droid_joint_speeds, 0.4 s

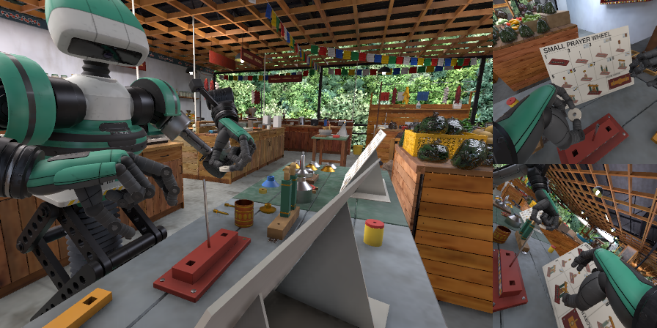R joints -8 58 21 122 108 -47 -44, 460 -241 196, 37 45 -81, 52 62 59, 56, tips 15 12 124, 24 82 125, 6 83 125, -10 40 66, -21 39 60. L joints 48 23 -35 124 42 -90 57, 459 -15 210, -8 -46 -89, -98 18 -1, 12, tips 18 -28 107, 18 -64 108, 7 -45 62, -10 -42 56, -22 -42 51. Torso joints 237. Base. Camera 730 -495 336, -41 89 -19, 91 42 1

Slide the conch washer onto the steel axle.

[0.00, 0.00, 0.00, 0.00, 0.00, 0.00, 0.00, 0.41, 0.000, 0.000, 0.000, 0.000, 0.000, 0.000, 0.000, 0.000, 0.000, 0.000, 0.000, 0.000, 0.000, 0.000, 0.000, 0.02, -0.05, -0.08, 0.03, -0.07, -0.04, 0.06, 1.00, 0.000, 0.000, 0.000, 0.000, 0.000, 0.000, 0.000, 0.000, 0.000, 0.000, 0.000, 0.000, 0.000, 0.000, 0.000, 0.000, 0.000, 0.000, 0.000]
